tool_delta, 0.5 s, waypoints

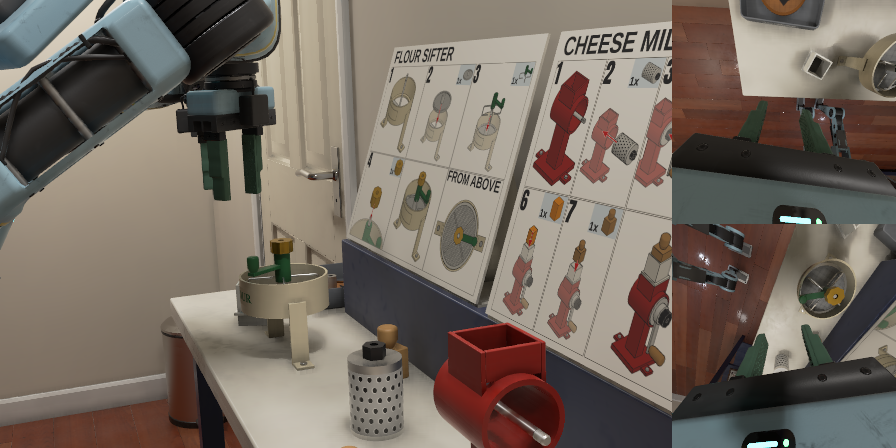R -129 142 1033, -1 100 0, 56 0 83, 48. L -209 168 1327, -1 100 0, 14 0 -99, 46. Base. Camera 388, -1 19 98, 100 5 0

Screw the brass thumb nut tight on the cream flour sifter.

done
